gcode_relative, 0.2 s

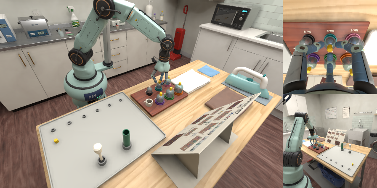R 375 347 87, -2 -3 -100, 50 87 -3, 34, tips 0 -25 146, 21 13 146, -21 12 145. Base. Camera 872 -198 588, -60 47 -65, 60 80 4

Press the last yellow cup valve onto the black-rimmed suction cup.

G91 G1 X-0.1 Y-1.6 Z10.4 A0.0 B0.0 C0.0 S37.2
